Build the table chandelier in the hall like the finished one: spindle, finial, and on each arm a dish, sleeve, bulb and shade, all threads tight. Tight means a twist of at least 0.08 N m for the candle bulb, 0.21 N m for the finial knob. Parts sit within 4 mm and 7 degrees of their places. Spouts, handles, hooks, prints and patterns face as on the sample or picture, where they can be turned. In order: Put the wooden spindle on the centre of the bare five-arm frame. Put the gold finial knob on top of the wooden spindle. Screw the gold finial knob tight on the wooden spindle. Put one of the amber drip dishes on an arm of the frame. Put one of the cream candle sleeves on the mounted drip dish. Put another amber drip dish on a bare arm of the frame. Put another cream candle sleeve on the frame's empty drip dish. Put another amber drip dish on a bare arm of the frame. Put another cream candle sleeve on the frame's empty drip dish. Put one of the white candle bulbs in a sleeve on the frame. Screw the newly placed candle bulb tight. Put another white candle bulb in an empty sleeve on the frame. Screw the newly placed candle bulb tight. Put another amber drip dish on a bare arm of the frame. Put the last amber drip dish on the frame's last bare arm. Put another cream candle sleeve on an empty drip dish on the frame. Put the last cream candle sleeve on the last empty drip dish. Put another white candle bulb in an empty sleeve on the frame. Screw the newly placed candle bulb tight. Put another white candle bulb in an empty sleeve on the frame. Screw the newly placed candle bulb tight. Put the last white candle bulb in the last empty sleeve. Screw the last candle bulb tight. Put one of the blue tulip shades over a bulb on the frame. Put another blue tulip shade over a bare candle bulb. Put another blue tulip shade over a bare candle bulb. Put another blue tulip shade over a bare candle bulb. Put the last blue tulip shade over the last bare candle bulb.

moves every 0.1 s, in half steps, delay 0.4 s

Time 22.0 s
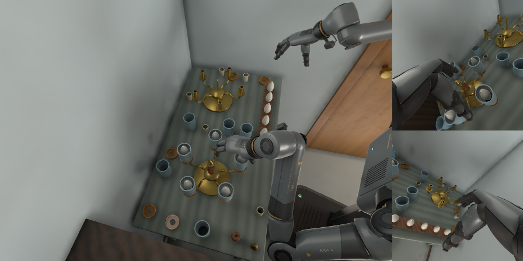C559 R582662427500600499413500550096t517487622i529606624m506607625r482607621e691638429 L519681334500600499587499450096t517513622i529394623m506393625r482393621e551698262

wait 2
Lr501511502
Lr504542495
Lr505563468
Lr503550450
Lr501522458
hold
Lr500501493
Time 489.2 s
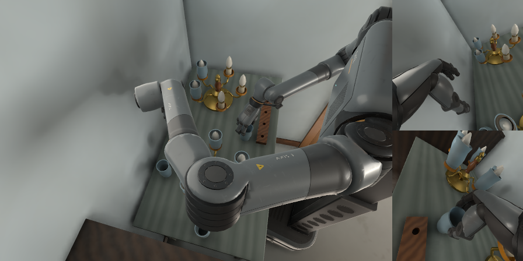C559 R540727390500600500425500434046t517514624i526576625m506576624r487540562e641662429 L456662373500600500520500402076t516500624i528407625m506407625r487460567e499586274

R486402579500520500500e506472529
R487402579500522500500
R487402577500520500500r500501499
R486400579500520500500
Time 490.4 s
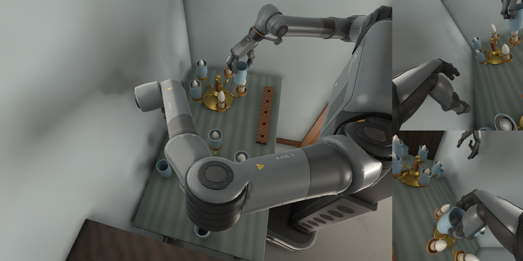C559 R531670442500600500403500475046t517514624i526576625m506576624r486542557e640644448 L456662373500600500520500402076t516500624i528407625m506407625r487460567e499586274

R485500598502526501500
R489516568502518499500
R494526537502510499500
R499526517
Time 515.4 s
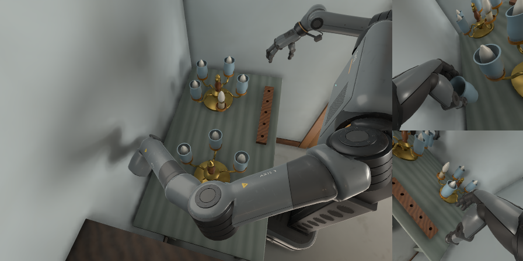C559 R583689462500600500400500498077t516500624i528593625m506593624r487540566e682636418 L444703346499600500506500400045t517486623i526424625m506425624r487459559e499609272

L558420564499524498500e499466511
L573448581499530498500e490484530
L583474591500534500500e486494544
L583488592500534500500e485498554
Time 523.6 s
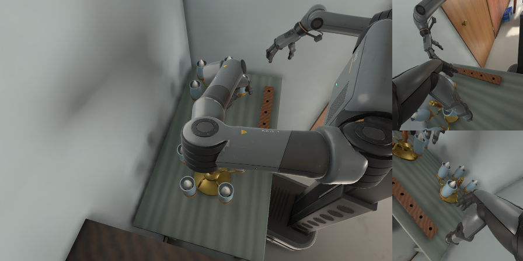C559 R583689462500600500400500498077t516500624i528593625m506593624r487540566e682635418 L526679395500600500422500438096t517513622i529394623m506394625r487460566e495597302

hold
hold
hold
hold
hold
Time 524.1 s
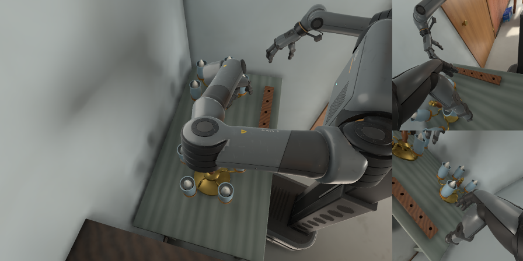C559 R583689462500600500400500498077t516500624i528593625m506593624r487540566e682635418 L526679396500600500422500438096t517513622i529394623m506394625r487460566e495597302

hold
hold
hold
hold
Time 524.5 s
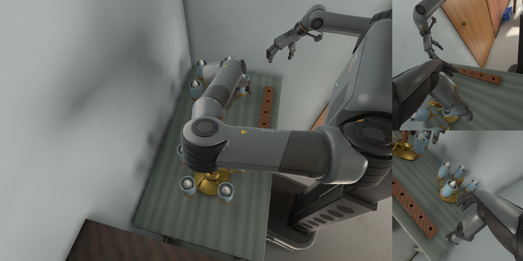C559 R583689462500600500400500498077t516500624i528593625m506593624r487540566e682635418 L526679396500600500422500438096t517513622i529394623m506394625r487460566e495597302

hold
hold
hold
hold
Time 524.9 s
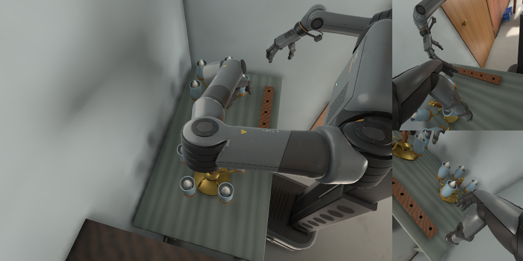C559 R583689462500600500400500498077t516500624i528593625m506593624r487540566e682635418 L526679396500600500422500438096t517513622i529394623m506394625r487460566e495597302

done
